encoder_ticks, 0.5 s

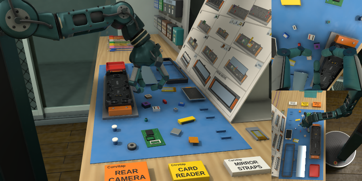R joints -47 -3 98 -23 -61 -144, 340 221 58, 1 0 -100, -96 -26 0, 31, tips 0 -24 136, 20 12 136, -21 12 136. Torso joints 811. Base. Camera 594 -423 370, -37 83 -41, 92 40 -2
1516,2009,3167,1789,1352,414,31,0,-24,136,20,12,136,-21,12,136,811,0,0,2048

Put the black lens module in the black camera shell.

1532,2001,3135,1835,1420,334,31,0,-24,136,21,12,136,-21,12,136,811,0,0,2048
